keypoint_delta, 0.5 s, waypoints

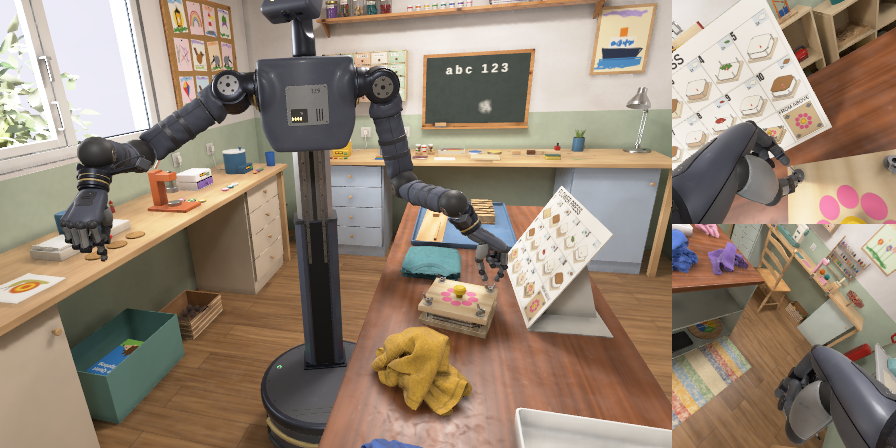R -503 335 805, -1 100 0, 6 0 -100, 0, tips 21 44 80, 17 48 125, 6 43 74, -10 40 66, -22 39 60. L 393 533 1016, -2 99 -13, -99 0 16, 7, tips 15 -31 124, 15 -62 126, 6 -44 74, -10 -40 66, -21 -39 59. Base. Camera 629, -2 34 94, 100 5 0

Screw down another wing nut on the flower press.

R500500500t500500500i500500500m500500500r500499501l500500500 L478506496554498485528498529t500500500i500500500m500500499r500500499l500500500 B500500500
